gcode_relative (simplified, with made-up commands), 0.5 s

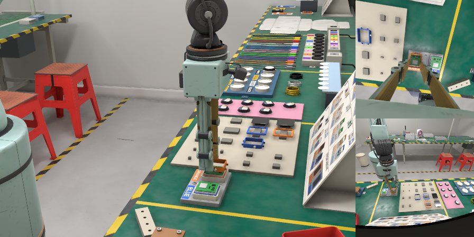R 206 -515 868, 0 0 -100, -100 0 0, 44. Camera -788 -753 1371, 89 28 -37, 28 -96 -4

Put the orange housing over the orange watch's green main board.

G91 G1 X0.2 Y-0.8 Z-9.7 A0.0 B0.0 C0.0 S40.4
